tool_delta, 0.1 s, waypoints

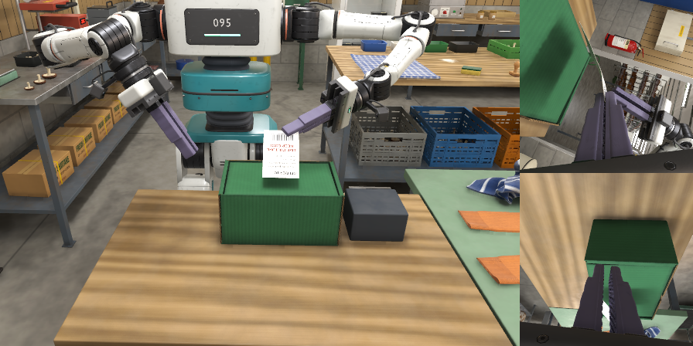R -144 360 782, 53 84 -9, 17 0 99, 8. L 67 343 844, -83 27 -48, -1 -88 -47, 0. Base. Camera 1387, 0 47 88, 100 -1 0

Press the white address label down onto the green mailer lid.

R501501501501500499501 L500501499499499501499 B500500500
